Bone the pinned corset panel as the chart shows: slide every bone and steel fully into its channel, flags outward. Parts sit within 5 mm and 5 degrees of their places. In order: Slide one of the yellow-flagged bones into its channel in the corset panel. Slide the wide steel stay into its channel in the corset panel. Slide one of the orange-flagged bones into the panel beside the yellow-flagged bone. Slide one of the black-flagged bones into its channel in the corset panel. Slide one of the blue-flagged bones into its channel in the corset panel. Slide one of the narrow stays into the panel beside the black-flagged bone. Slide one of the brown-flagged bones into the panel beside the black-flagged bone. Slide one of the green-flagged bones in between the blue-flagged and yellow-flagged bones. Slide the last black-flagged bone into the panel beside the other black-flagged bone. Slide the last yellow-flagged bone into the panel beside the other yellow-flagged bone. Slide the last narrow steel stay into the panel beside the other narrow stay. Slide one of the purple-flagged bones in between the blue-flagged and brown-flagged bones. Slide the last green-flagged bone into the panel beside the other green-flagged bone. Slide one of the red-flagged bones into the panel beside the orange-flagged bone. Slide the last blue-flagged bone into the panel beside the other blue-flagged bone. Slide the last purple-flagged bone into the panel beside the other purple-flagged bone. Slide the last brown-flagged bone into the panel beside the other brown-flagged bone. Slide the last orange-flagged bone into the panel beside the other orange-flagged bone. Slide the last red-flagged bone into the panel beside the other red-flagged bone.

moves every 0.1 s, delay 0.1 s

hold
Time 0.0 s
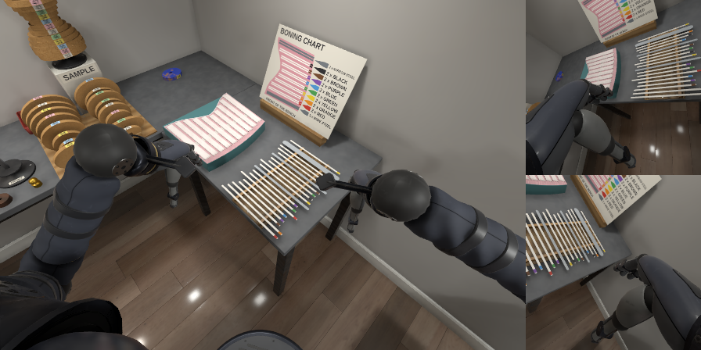C552 R551622323500600500526500597096t515488623i521606624m504606625r487607622l472604602e612594260 L456610332500600500474500403096t515512623i521394624m504394625r487393622l472396602e401616276 E515551

E509500
E528500
E545500
E547500
hold
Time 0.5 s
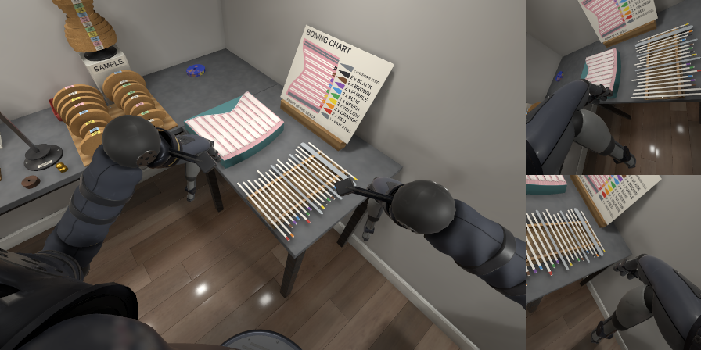C552 R561622316500600500537500593096t515488623i521606624m504606625r487607622l472604602e615594246 L469610336500600500463500407096t515512623i521394624m504394625r487393622l472396602e407616287 E521551

hold
hold
hold
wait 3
R500501500 L500501500
R500507500e500507500 L500507500e500507500
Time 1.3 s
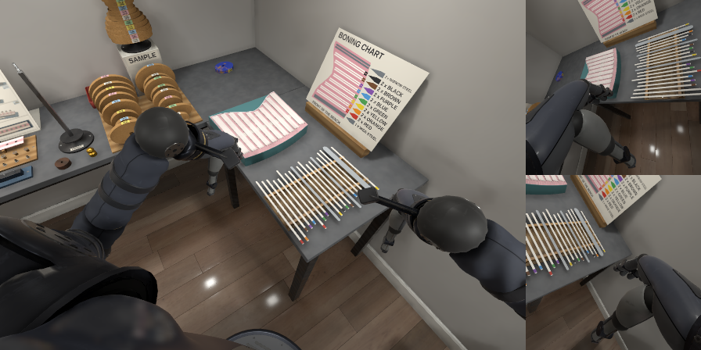C552 R568622311500600500545500590096t515488623i521606624m504606625r487607622l472604602e616594236 L478610338500600500455500411096t515512623i521394624m504394625r487393622l472396602e412616295 E526551

R500516500e500516500 L500516500e500516500
R500523500e500522499 L500522500e500522499
R500523500e500522499 L500523500e499522498
R500520500e500521500 L500521500e500521500
R500514499e500516501 L500514500e501517504
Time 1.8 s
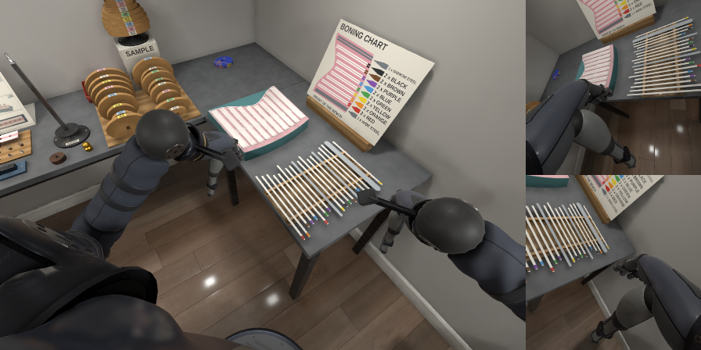C552 R568623311500600500545500590096t515488623i521606624m504606625r487607622l472604602e616594236 L478611338500600500455500411096t515512623i521394624m504394625r487393622l472396602e412615294 E526551

hold
hold
hold
hold
hold
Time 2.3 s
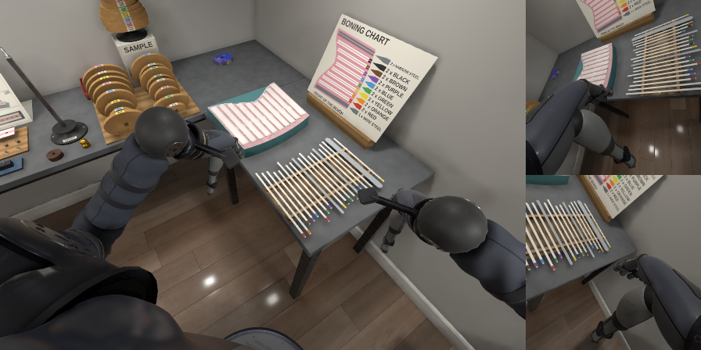C552 R568622311500600500545500590096t515488623i521606624m504606625r487607622l472604602e616594236 L478609338500600500455500411096t515512623i521394624m504394625r487393622l472396602e412615295 E526551

B500500501
B501500505
B502500512
B503500520
R499500501 B504500528
L499500500 B506500536
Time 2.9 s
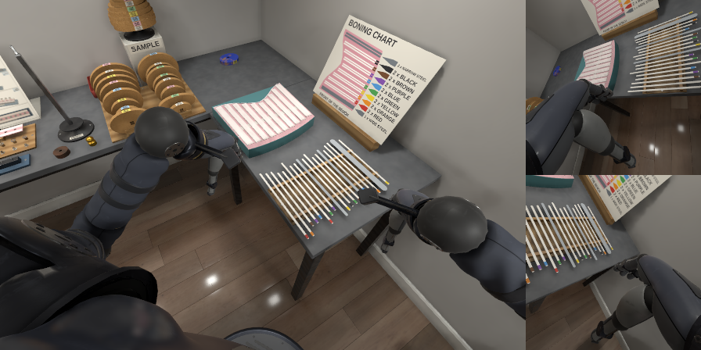C552 R568622311500600500545500590096t515488623i521606624m504606625r487607622l472604602e616594237 L478609338500600500455500411096t515512623i521394624m504394625r487393622l472396602e412616295 E526551

B507500543
R500500501 B508500549
L499501500 B508500554
B509501560
R499500500 L499500500 B511501566
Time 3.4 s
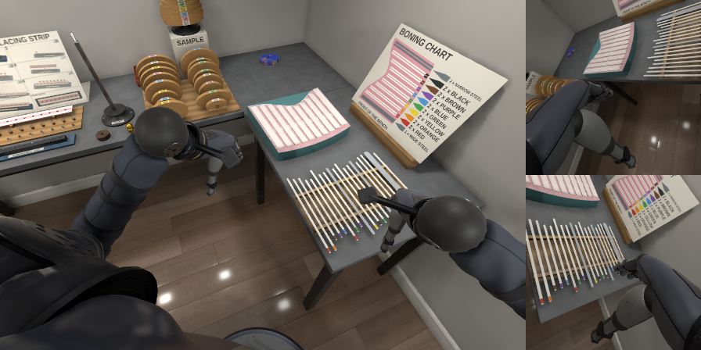C552 R568622311500600500545500590096t515488623i521606624m504606625r487607622l472604602e616594237 L477610338500600500455500411096t515512623i521394624m504394625r487393622l472396602e412616294 E526551

B512501570
R499500501 B512501573
B512501576
B512501579
B513501582
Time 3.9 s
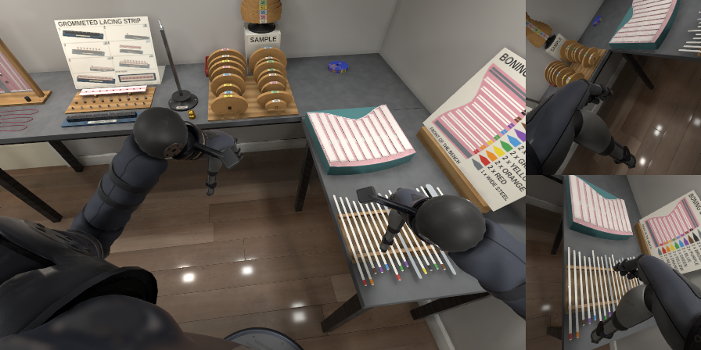C552 R568622311500600500545500590096t515488623i521606624m504606625r487607622l472604602e616595237 L477610338500600500455500411096t515512623i521394624m504394625r487393622l472396602e411615294 E526551

L499500500 B513501583
B513501583
B513501583
B513501582
B513501580
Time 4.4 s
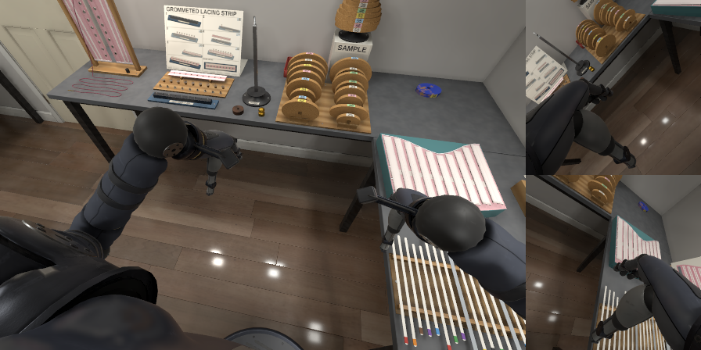C552 R568622311500600500545500590096t515488623i521606624m504606625r487607622l472604602e615594241 L477610338500600500455500411096t515512623i521394624m504394625r487393622l472396602e409615292 E526551

B513501578
B512501575
B511501571
B510501566
B510501561
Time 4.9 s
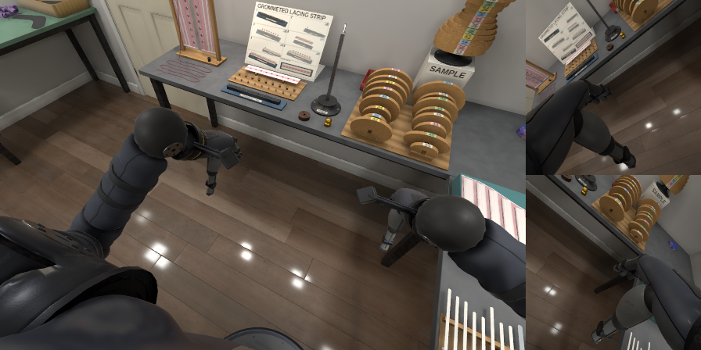C552 R568622311500600500545500590096t515488623i521606624m504606625r487607622l472604602e616594237 L477610338500600500455500411096t515512623i521394624m504394625r487393622l472396602e411615294 E526551

B509501556
R501500500 L501500500 B508501550
B507501544
B506501537
L501499499 B505501529
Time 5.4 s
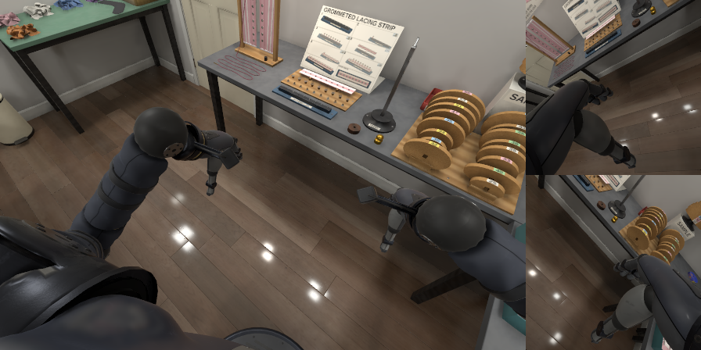C552 R568622311500600500545500590096t515488623i521606624m504606625r487607622l472604602e616594237 L477610338500600500455500411096t515512623i521394624m504394625r487393622l472396602e412616294 E526551

R501500499 B503500522
R501500499 B502500515
R501500498
B504500502
B512500500
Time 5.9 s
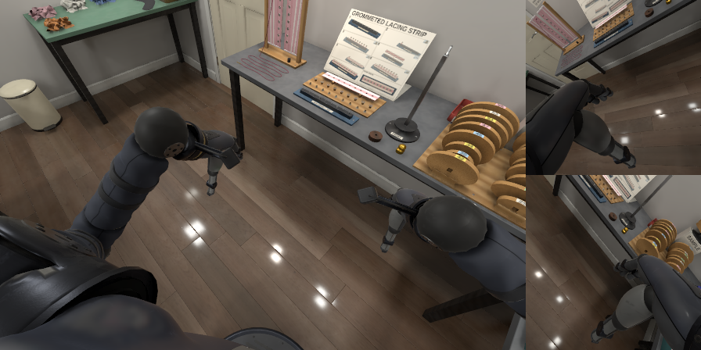C552 R568622311500600500545500590096t515488623i521606624m504606625r487607622l472604602e616594237 L478610338500600500455500411096t515512623i521394624m504394625r487393622l472396602e412616295 E526551

B523500499
B533500497
L502502504 B543500497
B551500497
B558500498
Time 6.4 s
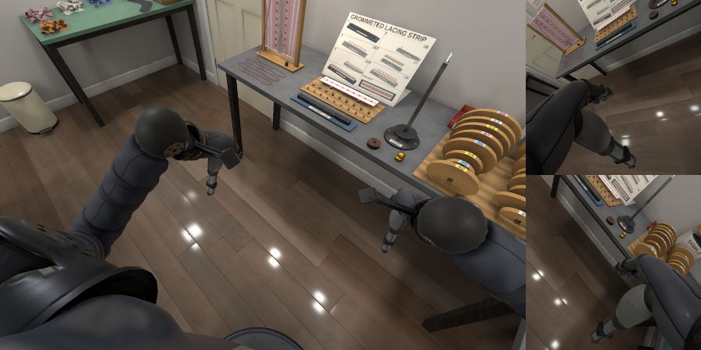C552 R568622311500600500545500590096t515488623i521606624m504606625r487607622l472604602e616594237 L478609338500600500455500411096t515512623i521394624m504394625r487393622l472396602e412616295 E526551

B563500498
B566500498
B566500498
B566500499
B563500499
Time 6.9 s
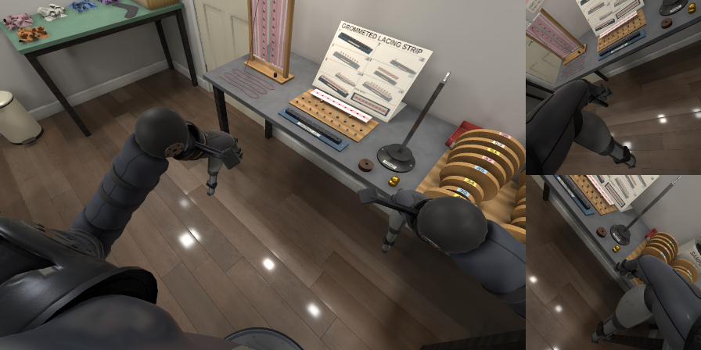C552 R568622311500600500545500590096t515488623i521606624m504606625r487607622l472604602e616594236 L478610338500600500455500411096t515512623i521394624m504394625r487393622l472396602e412615294 E526551

B559500499
B553500499
R499499499 B545500500
B535500500
B525500500
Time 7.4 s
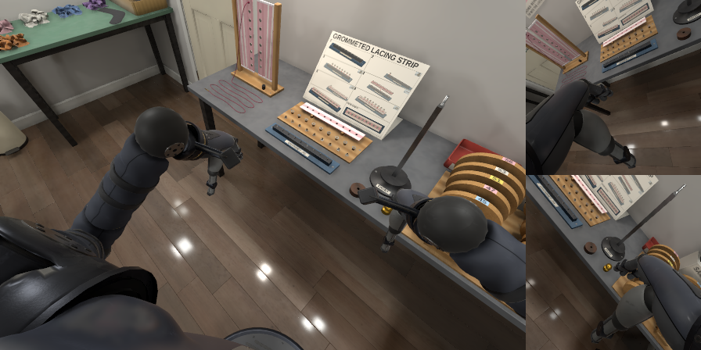C552 R568622310500600500545500590096t515488623i521606624m504606625r487607622l472604602e616594236 L477610338500600499455499411096t515512623i521394624m504394625r487393622l472396602e412615294 E526551

B515500500
B506500499
B501500496
B501500491
B503500484
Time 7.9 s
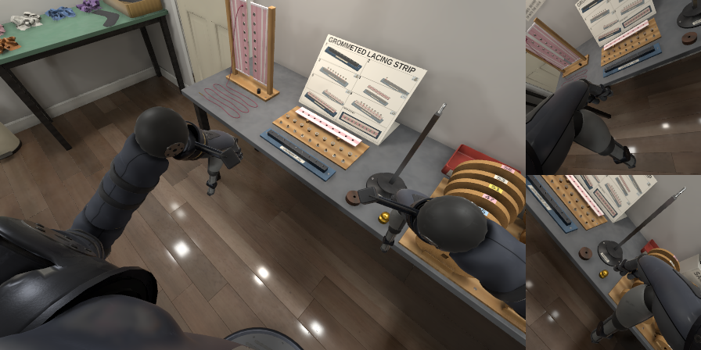C552 R568622311500600500545500590096t515488623i521606624m504606625r487607622l472604602e616594236 L478610338500600500455500411096t515512623i521394624m504394625r487393622l472396602e413616295 E526551

B506500477
R502501501 B507500470
L502500500 B508500464
B509500458
B511500452
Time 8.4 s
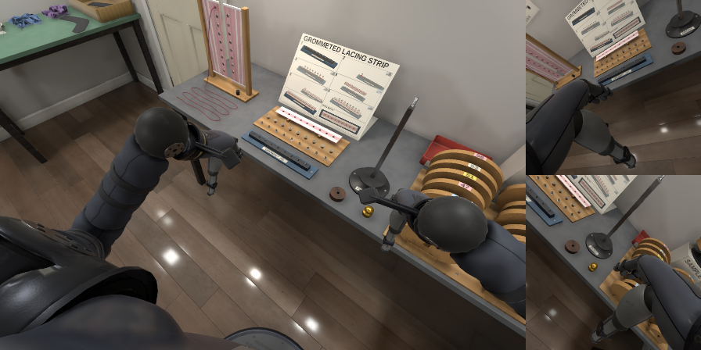C552 R568622311500600500545500590096t515488623i521606624m504606625r487607622l472604602e616594236 L478610338500600500455500411096t515512623i521394624m504394625r487393622l472396602e412616294 E526551

B512499446
R501500500 B513499441
L501500501 B514499438
B515499434
R500500499 B516499429
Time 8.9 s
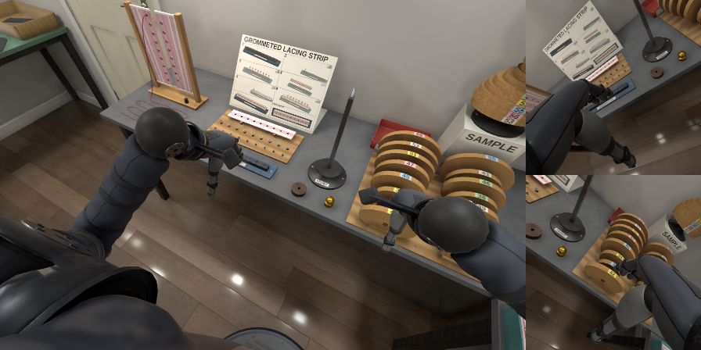C552 R569622311500600500545500590096t515488623i521606624m504606625r487607622l472604602e617594234 L478610338500600500455500411096t515512623i521394624m504394625r487393622l472396602e415616298 E526551

B517499425
L501500500 B518499422
B518499419
B519499417
R501500499 B519498416
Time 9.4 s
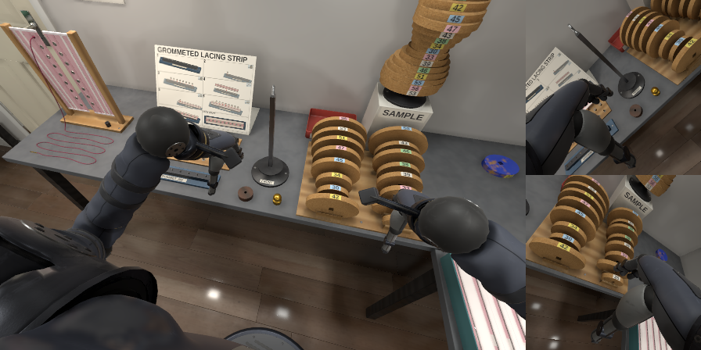C552 R569622310500600500545500590096t515488623i521606624m504606625r487607622l472604602e616594236 L478610338500600500455500411096t515512623i521394624m504394625r487393622l472396602e413616295 E526551

B519498414
B519498414
B520498415
B519498415
B519498416
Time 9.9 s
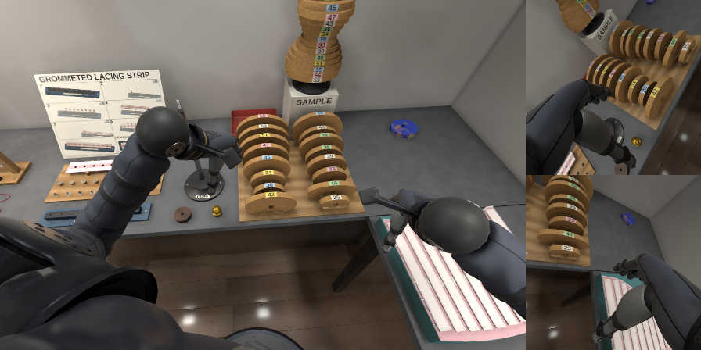C552 R569622310500600500545500590096t515488623i521606624m504606625r487607622l472604602e617594236 L478610338500600500455500411096t515512623i521394624m504394625r487393622l472396602e413616295 E526551

B519498418
B518498420
B517498422
B517498426
B517499430
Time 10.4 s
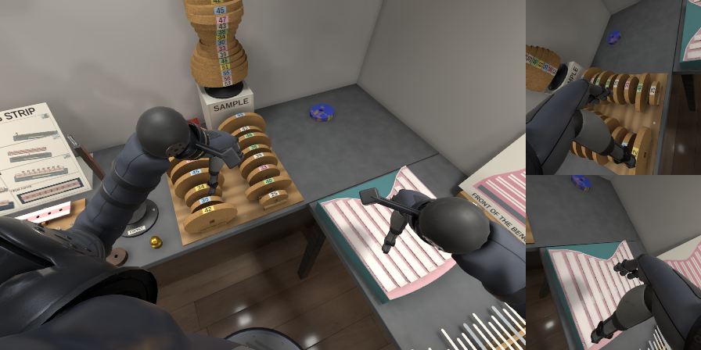C552 R569622310500600500545500590096t515488623i521606624m504606625r487607622l472604602e616594236 L478610338500600500455500411096t515512623i521394624m504394625r487393622l472396602e412616295 E526551

B516499433
R499500500 B514499436
B513499440
B512499445
B511499450
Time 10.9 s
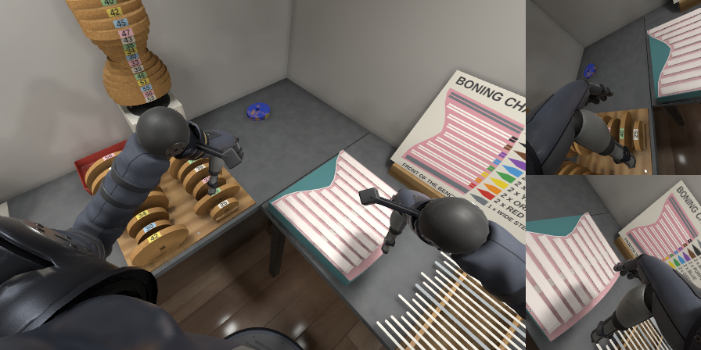C552 R568622310500600500545500590096t515488623i521606624m504606625r487607622l472604602e616594236 L478610338500600500455500411096t515512623i521394624m504394625r487393622l472396602e412616295 E526551

B510499456
L499500499 B509499462
B507499468
R499499500 B506499474
R499499500 B504499480
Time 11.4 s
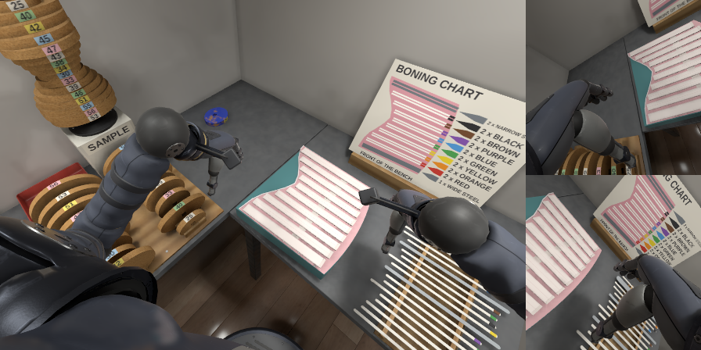C552 R568622310500600500545500590096t515488623i521606624m504606625r487607622l472604602e616594236 L478610338500600500455500411096t515512623i521394624m504394625r487393622l472396602e412616295 E526551

L499500500 B503499486
R499500501 L498500500 B502499492
hold
hold
hold
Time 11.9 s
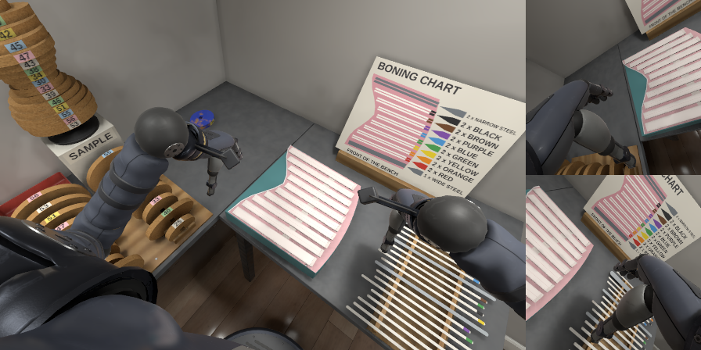C552 R568622311500600500545500590096t515488623i521606624m504606625r487607622l472604602e616594236 L477610338500600500455500411096t515512623i521394624m504394625r487393622l472396602e412616294 E526551

hold
hold
B500500500 E498500
E482501
E452502
E418504
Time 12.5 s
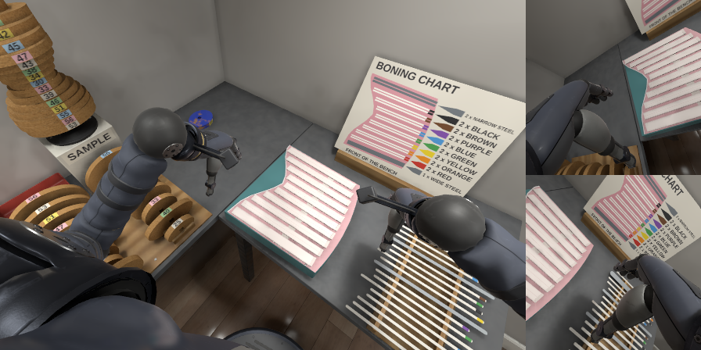C552 R567622312500600500543500590096t515488623i521606624m504606625r487607622l472604602e616594239 L476610338500600500457500410096t515512623i521394624m504394625r487393622l472396602e411616293 E525552

E393505
E385505
E397505
E426504
hold
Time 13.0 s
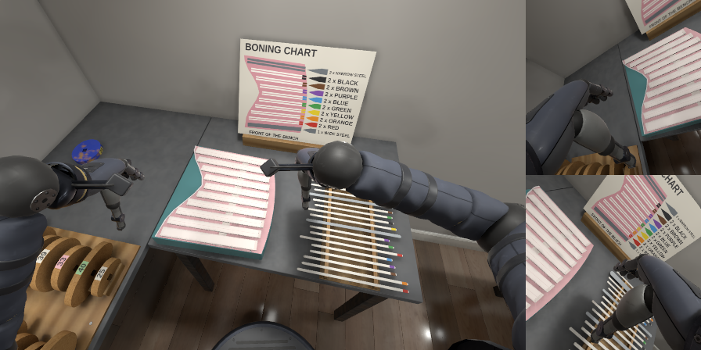C553 R517621335500600500493500600096t515488623i521606624m504606625r487607622l472604602e596594295 L425609313500600500507500400096t515512623i521394624m504394625r487393622l472396602e391615242 E496553

hold
hold
hold
hold
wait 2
Rm500499500
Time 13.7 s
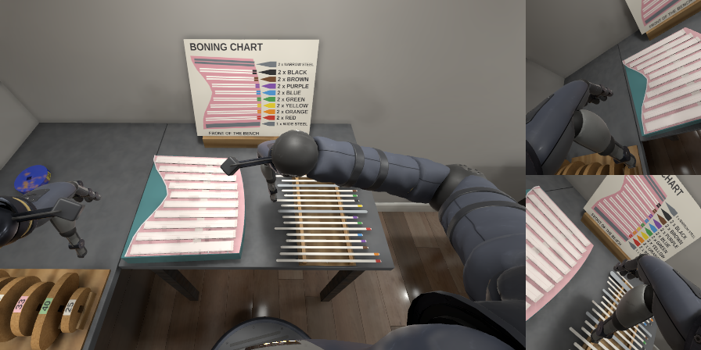C554 R502621337500600500479500598096t515488623i521606624m504606625r487607622l472604602e586594309 L414609302500600500521500402096t515512623i521394624m504394625r487393622l472396602e390615227 E487553

Ri498500500m500485500r500492501l500499501
Ri496500500m500453485r500462496l502480507
Ri495500500m501445465r502438471l505448498
Rm502460454r502448450l507438471
Ri498500500m502484465r503475452l505460452
Rr501496474
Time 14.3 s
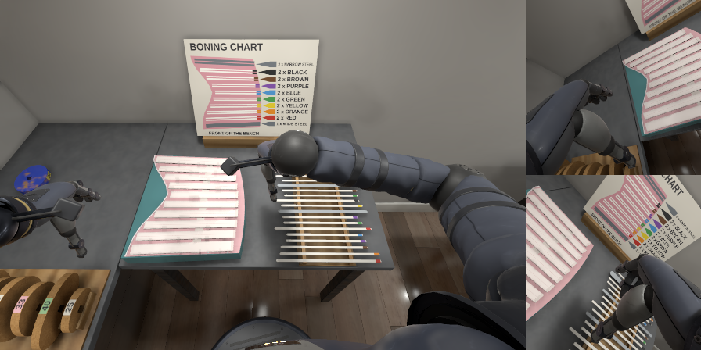C554 R502621337500600500479500598072t515488623i516604624m505546584r490541582l478542588e586594309 L414609302500600500521500402096t515512623i521394624m504394625r487393622l472396602e390615227 E487553

Rl500501483
Rr500500498l501500498
R502502502r500500499l501500498
R509509513500503500500e508495499
R522521530499507500500e518486498
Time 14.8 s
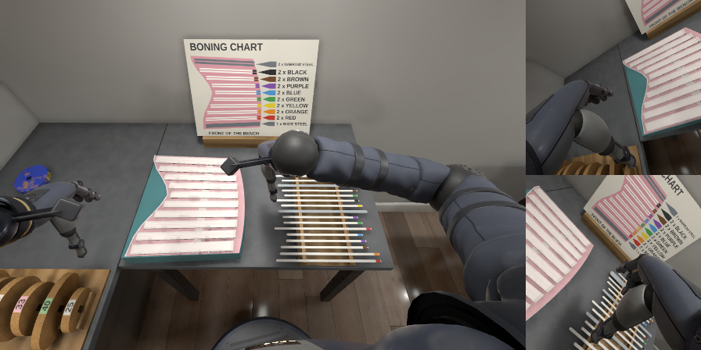C554 R503622337500600500479500598072t515488623i515606624m506544575r490540567l479538561e586594309 L414609302500600500521500402096t515512623i521394624m504394625r487393622l472396602e390615227 E487553

R538530544499511500500e529481494
R551533550500513500500e532479491
R553528545501513500500e529480491
R541518531501509501500e520485493
R520508514501504501500e510493496
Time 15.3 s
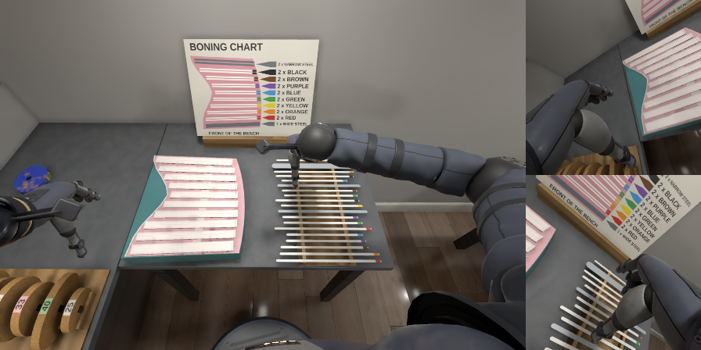C554 R523636359501600499498501600072t515488623i515606624m506544575r490540566l479538560e599585306 L414609302500600500521500402096t515512623i521394624m504394625r487393622l472396602e390615226 E487553

hold
hold
hold
R503505504t500502501i500498501
R506511509499500500500t500510502i500490502
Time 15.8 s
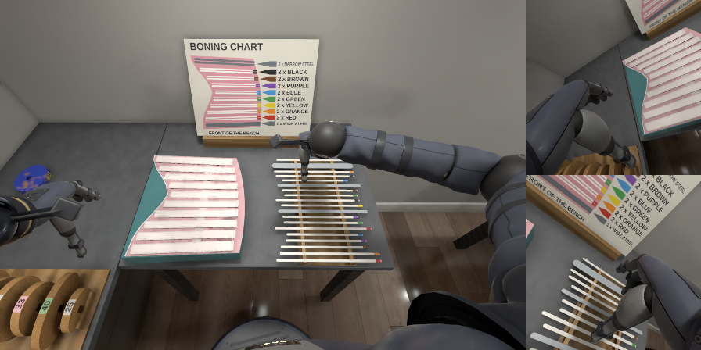C554 R528638362500600500502500600072t515488623i515606624m506544575r490540566l479538560e602583305 L414609302500600500521500402096t515512623i521394624m504394625r487393622l472396602e390615227 E487553

R510520516498500500500t500512501i500488501
R512528524497500500500t500513501i500489500
R515533528496500500500i500494498
R516535529497500500500i500491488
R517535530497500500500t500501497i501488482
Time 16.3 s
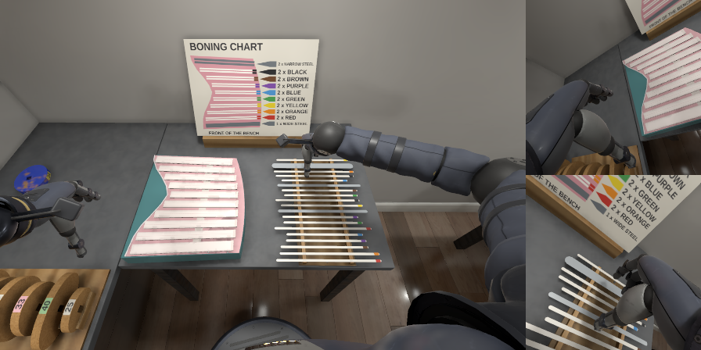C554 R534650372500600495501505600048t515504626i515590625m506544575r490540566l479538560e600585305 L414609302500600500521500402096t515512623i521394624m504394625r487393622l472396602e390615227 E487553

R517534530497500500500t500505493i501490485
R517530531498500500500t500510485i501491493e481505509
R516525530499500500500t501510484i501490499
R513516524t500510489i501488500
R509509515t501510495i501488500
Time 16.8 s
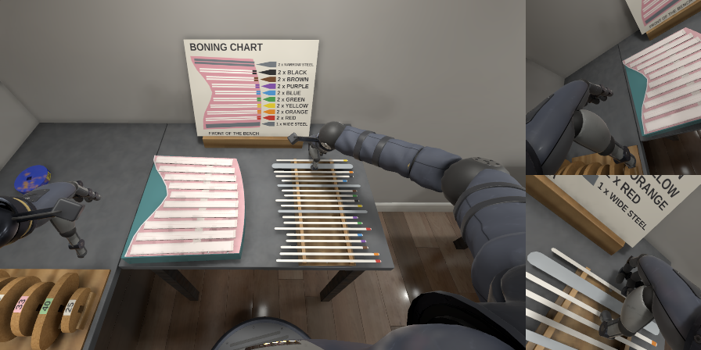C554 R543667388500599489501511599028t516514611i517572608m506544575r490540566l479538560e590589309 L414609302500600500521500402096t515512623i521394624m504394625r487393622l472396602e390615226 E487553

R504503508t501510498i501495499
Rt501510499i500495499
Rt501507500
Rt500508500i500497500
R501500500t500500499
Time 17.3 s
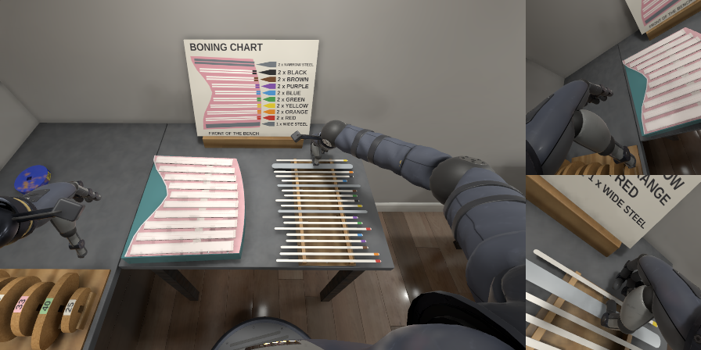C554 R545670393500599490501510599008t517529607i518560607m506544574r490540566l479538560e587590310 L414609302500600500521500402096t515512623i521394624m504394625r487393622l472396602e390615227 E487553

Rt500503497i501493497m500500498r500500498l500501498
Rt500499500i500499500m500499500r500500499l500501500
Rt500503501i500501501r500500501
R500501500t501501500i500500501m500500501r500500501
R500503500499501500500t501507497i501494497m500500498r500501498l500500498
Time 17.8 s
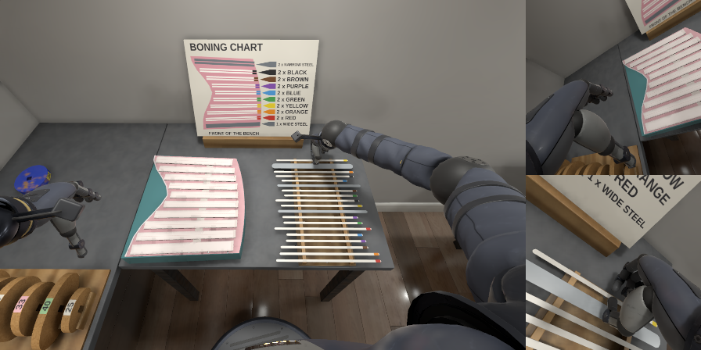C554 R545670393500600490501510599003t517532606i519557607m506543574r490540566l479539559e587590310 L414609302500600500521500402096t515512623i521394624m504394625r487393622l472396602e390615227 E487553

R499504499t500502500i500501500m500501500r500501500l500499500
R499503500r500500501
R500502500l500500501
hold
hold
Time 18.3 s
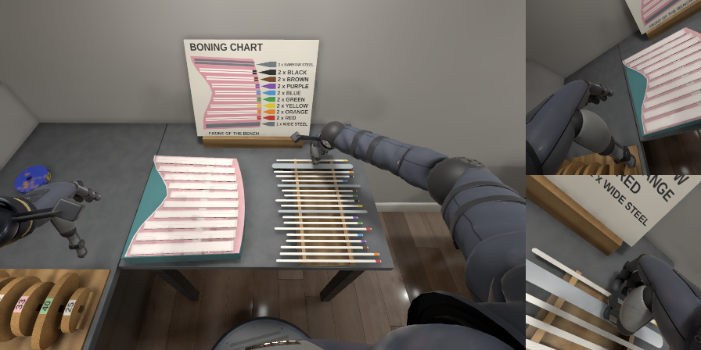C554 R545671393500599489502511599001t518536606i519558607m507544574r490540566l479539560e586591310 L414609302500600500521500402096t515512623i521394624m504394625r487393622l472396602e390615227 E487553

hold
R500503500
R500506500
R499506500
R500505500502500499500
R501503501508500499500
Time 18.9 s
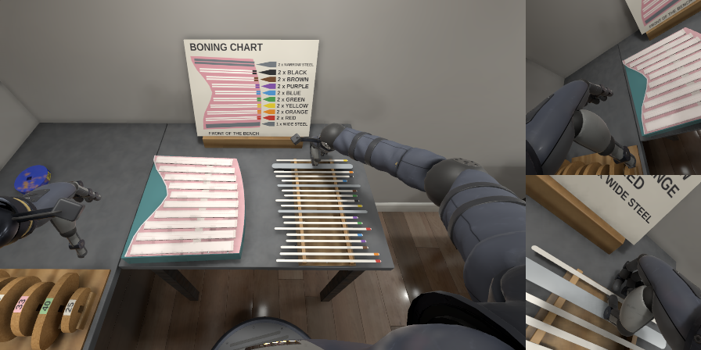C554 R545673393500599489502511599001t518535606i519558607m507544574r490540566l478539560e585592310 L414609302500600500521500402096t515512623i521394624m504394625r487393622l472396602e390615227 E487553

R501500502514500500500
R500499502511500500500
hold
hold
hold
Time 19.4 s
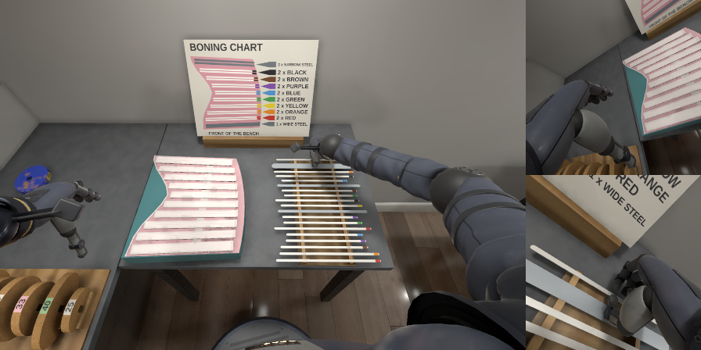C554 R545674394501600504502496600001t517536606i519558607m507544574r490540566l478539560e588594308 L414609302500600500521500402096t515512623i521394624m504394625r487393622l472396602e390615227 E487553

Rt500501501
Rt500505501i500496501
hold
Rt500504500i500495500
Rt500500499i500498499
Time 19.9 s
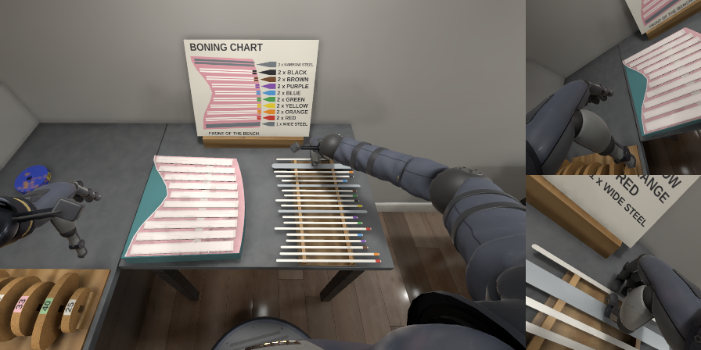C554 R545674394501600504502496600000t517539607i519556609m507544574r490540566l478539560e588594308 L414609302500600500521500402096t515512623i521394624m504394625r487393622l472396602e390615227 E487553

Ri501497498m500500498r500500498l501500499
Rm500500497r500500497l501500498
R500499500t500501499i500498499
R500495500m500500498r500500498l500501498
R499487498
R498478494
